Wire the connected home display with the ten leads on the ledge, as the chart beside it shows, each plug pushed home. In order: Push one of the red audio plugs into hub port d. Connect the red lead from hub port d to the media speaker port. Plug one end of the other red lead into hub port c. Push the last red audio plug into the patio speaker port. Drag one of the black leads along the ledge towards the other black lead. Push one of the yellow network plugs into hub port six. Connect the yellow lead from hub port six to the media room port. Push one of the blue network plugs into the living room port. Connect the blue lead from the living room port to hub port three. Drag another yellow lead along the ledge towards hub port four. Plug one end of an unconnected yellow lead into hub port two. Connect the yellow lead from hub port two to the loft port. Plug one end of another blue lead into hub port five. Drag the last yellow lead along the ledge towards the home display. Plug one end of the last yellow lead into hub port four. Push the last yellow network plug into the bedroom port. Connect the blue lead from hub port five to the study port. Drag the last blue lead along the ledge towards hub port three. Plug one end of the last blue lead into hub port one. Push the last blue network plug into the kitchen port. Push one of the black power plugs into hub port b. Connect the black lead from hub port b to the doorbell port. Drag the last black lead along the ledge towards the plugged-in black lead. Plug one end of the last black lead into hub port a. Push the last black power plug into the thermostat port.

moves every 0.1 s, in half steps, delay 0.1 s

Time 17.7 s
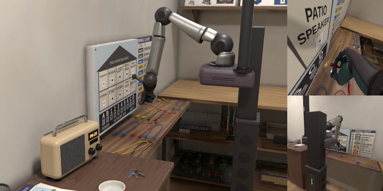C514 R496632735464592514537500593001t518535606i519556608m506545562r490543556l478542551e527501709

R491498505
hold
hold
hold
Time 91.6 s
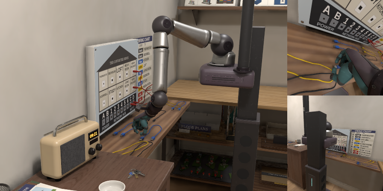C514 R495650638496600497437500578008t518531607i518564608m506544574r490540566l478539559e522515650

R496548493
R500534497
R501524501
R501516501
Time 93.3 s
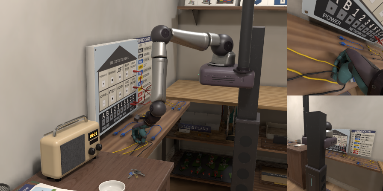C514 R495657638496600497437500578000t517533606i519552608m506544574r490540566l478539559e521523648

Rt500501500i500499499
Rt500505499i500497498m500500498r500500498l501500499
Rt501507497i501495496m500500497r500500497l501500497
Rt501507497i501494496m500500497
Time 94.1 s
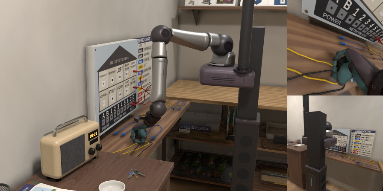C514 R495657637496600497437500578000t518536606i522549607m506544568r490540561l479540555e521523648

Rt500508497m500500497l500500498
Rm500500497r500501497l500501498
Rm500500497l500501498
Ri500493495r500501498
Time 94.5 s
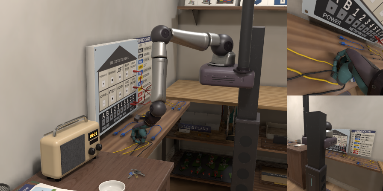C514 R495657637496600497437500578000t518536606i521549607m506544564r490541558l479541552e521523648

R501496501m500501498r500501498l500501499
R503492500l500501499
R504484502501502501500r499501499
R503470500500502503500r499502499
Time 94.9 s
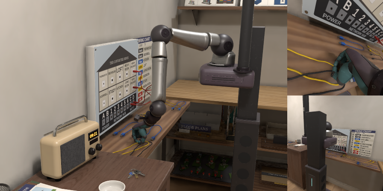C514 R495656637496600497437500578000t518536606i519549608m506545563r490542556l478542551e521522648

R501454499498500504500
R500438500495500507500
R499424499492500509500
R499408499489500512500
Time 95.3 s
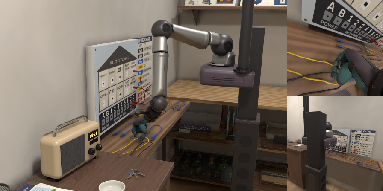C514 R495647637493600495437499578000t518536606i519549608m506545563r490543556l478542551e523514650

R497394497488500513500
R495380497486500515500
R493372495486500518500
R492366494486500518500
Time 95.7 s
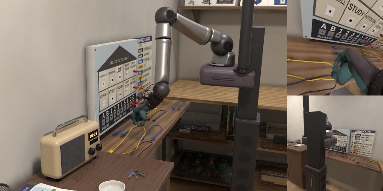C514 R493629636484598487437500578000t518536606i519549608m506545563r490543556l478542551e528497654

R492364494486500518500
R489364494485500516500
R488366492486500515500
R488366492488500513500
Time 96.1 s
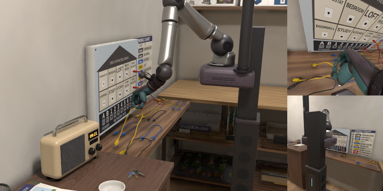C514 R491606634474595480438500578000t518536606i519549608m506545563r490543556l478542551e538479661

R488364489489500515500
R486364491491500514500
R485364489491500511500
R484366491492500509500
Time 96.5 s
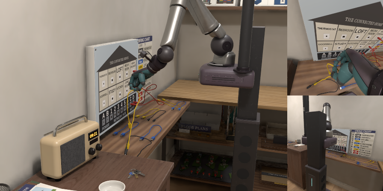C514 R488583632467591474438499578000t518536606i519549608m506545563r490543556l478542551e552465668

R482370489493500507500
R484380491495500507500
R486392491
R489410491
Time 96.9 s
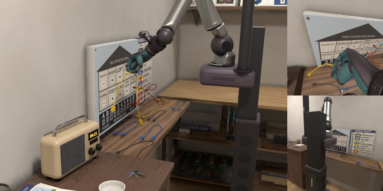C514 R484563630464589472438499578000t518536606i519549608m506545563r490543556l478542551e564457673

R491426492499500501500
R493444495
R496458498
R500476500
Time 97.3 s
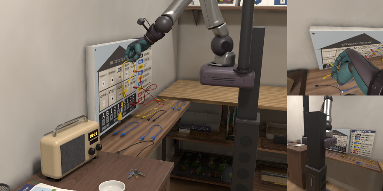C514 R483552629463588471438500578000t518536606i519549608m506545563r490543556l478542551e570455675

hold
hold
hold
hold
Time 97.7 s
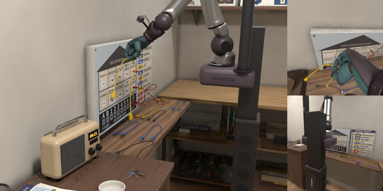C514 R482551629463588471438500578000t518536606i519549608m506545563r490543556l478542551e570455675

hold
hold
hold
hold
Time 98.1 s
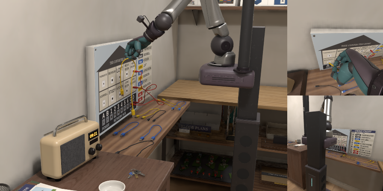C514 R482551629463588471438500578000t518536606i519549608m506545563r490543556l478542551e570455675

hold
hold
hold
hold
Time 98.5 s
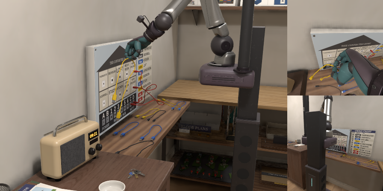C514 R482551629463588471438500578000t518536606i519549608m506545563r490543556l478542551e570455675

hold
hold
hold
hold
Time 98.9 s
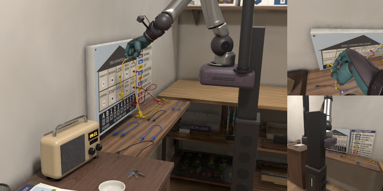C514 R482551629463588471438500578000t518536606i519549608m506545563r490543556l478542551e570455675

hold
hold
hold
hold
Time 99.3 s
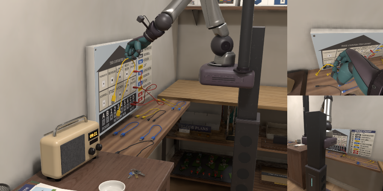C514 R482551629463588471438500578000t518536606i519549608m506545563r490543556l478542551e570455675

hold
hold
hold
hold
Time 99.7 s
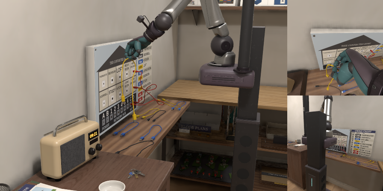C514 R482551629463588471438500578000t518536606i519549608m506545563r490543556l478542551e570455675

hold
hold
hold
hold
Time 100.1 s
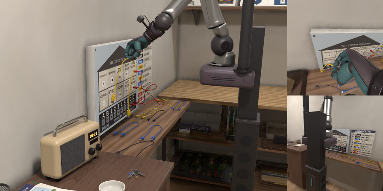C514 R482551629463588471438500578000t518536606i519549608m506545563r490543556l478542551e570455675

hold
hold
hold
hold
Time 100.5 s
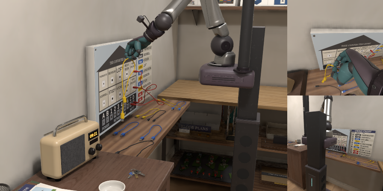C514 R482551629463588471438500578000t518536606i519549608m506545563r490543556l478542551e570455675

hold
hold
hold
hold
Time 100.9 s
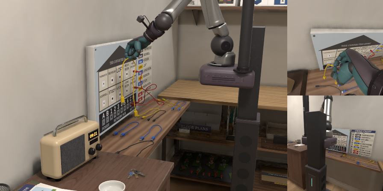C514 R482551629463588471438500578000t518536606i519549608m506545563r490543556l478542551e570455675

hold
hold
hold
hold
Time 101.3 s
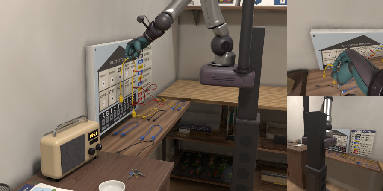C514 R482551629463588471438500578000t518536606i519549608m506545563r490543556l478542551e570455675

hold
hold
hold
hold
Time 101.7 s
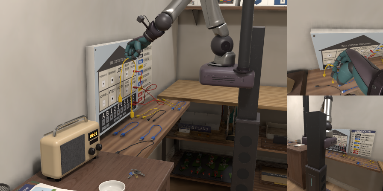C514 R482551629463588471438500578000t518536606i519549608m506545563r490543556l478542551e570455675

hold
hold
hold
hold
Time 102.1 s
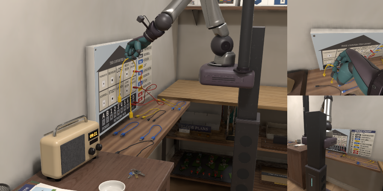C514 R482551629463588471438500578000t518536606i519549608m506545563r490543556l478542551e570455675

hold
hold
hold
hold
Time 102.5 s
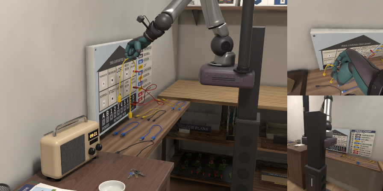C514 R482551629463588471438500578000t518536606i519549608m506545563r490543556l478542551e570455675

hold
hold
hold
hold
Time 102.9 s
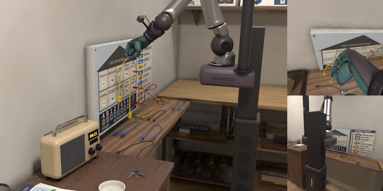C514 R482551629463588471438500578000t518536606i519549608m506545563r490543556l478542551e570455675

hold
hold
hold
hold
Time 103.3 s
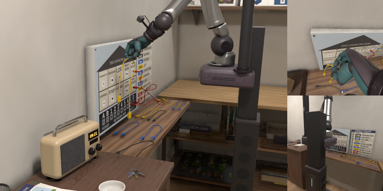C514 R482551629463588471438500578000t518536606i519549608m506545563r490543556l478542551e570455675

hold
hold
R497502497500502500500
R491506492501506499500
R482512486503510497500
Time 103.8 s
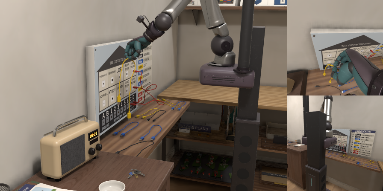C514 R481551628463589472439500579000t518536606i519549608m506545563r490543556l478542551e569455675

R476518482505514493500
R470524478506520492500
R466530474505524490500
R463538474506528489500
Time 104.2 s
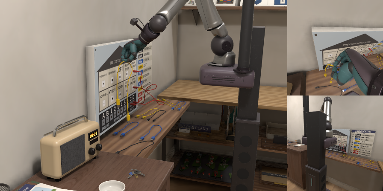C514 R477555625465591478447500585000t518536606i519549608m506545563r490543556l478542551e559460671

R463544474508532488500
R465554475508538485500
R467564478508542482500
R475572487507544481500
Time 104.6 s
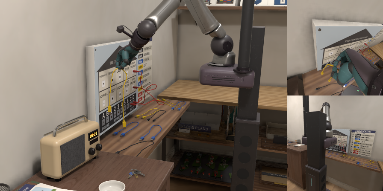C514 R470564621469595489465500594000t518536606i519549608m506545563r490543556l478542551e545472662

R485578498505542482500
R497584511505542482500
R506588524502540482500
R515592538502538482500
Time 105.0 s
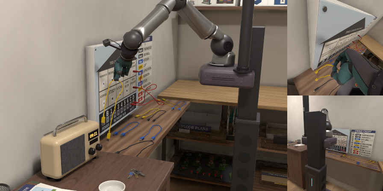C514 R468578622479598498490499599000t518536606i519549608m506545563r490543556l478542551e535485655

R521594548501536483500e463558495
R529594560499532484500
R536596570499528487500
R541594582498524489500
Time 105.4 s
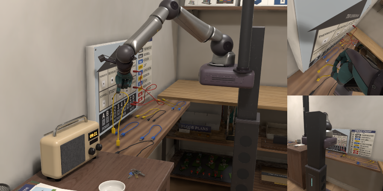C514 R473594631488599502509499600000t518536606i519549608m506545563r490543556l478542551e529494656

R546594588499520490500
R548588593499516493500
R552586598499512493500
R554580602499510496500
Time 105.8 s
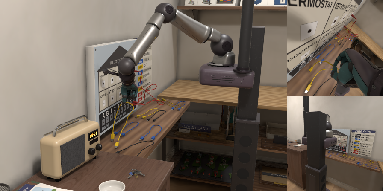C514 R480610646493600502519499598000t518536606i519549608m506545563r490543556l478542551e525497663

R555578604e488510538
R556576605499504499500e488510535
R556572605
R558570604
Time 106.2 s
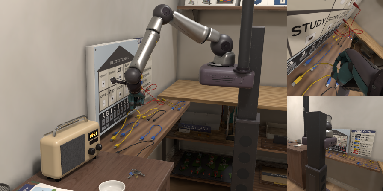C514 R490624663495600502522500597000t518536606i519549608m506545563r490543556l478542551e523499669

R555570601500502500500
R552570598
R551570594
R549568588
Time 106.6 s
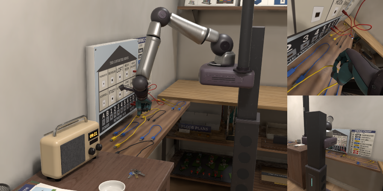C514 R498636680495600501523500597000t518536606i519549608m506545563r490543556l478542551e521503675

R548566584e485540516
R541562573e485540510
R537556566
R531548556
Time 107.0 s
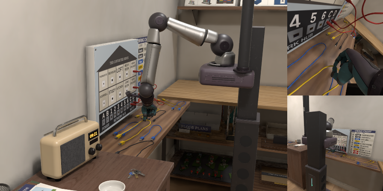C514 R506647692495600502523500597000t518536606i519549608m506545563r490543556l478542551e518510678

R526542547
R522536537
R518530527
R513522521
